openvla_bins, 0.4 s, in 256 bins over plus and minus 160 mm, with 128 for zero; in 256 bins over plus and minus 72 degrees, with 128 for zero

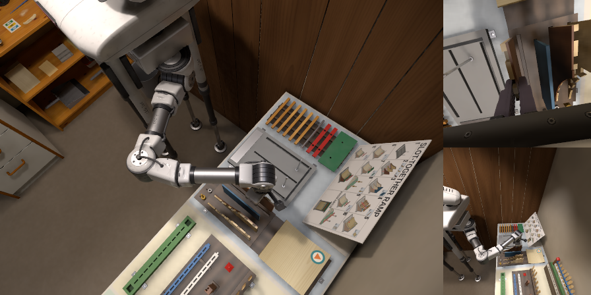R 138 169 986, 9 39 92, -65 72 -25, 9. Base. Camera 1106, -9 -40 -91

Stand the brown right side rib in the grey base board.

163 97 142 130 126 129 15 128 128 128
